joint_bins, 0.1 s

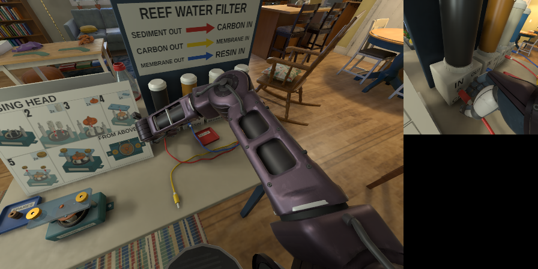R joints 101 1 -125 84 -119 71 -17, 599 41 48, 40 31 -86, 54 -84 -6, 27, tips 13 20 105, 20 60 105, 4 60 105, -8 33 53, -18 32 48. Torso joints 573. Base. Camera 133 -22 499, 67 -16 -72, -23 -97 0

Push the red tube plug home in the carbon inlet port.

128 127 127 129 129 130 126 71 128 129 128 128 128 128 128 128 128 128 128 128 128 128 128 128 128 128 128
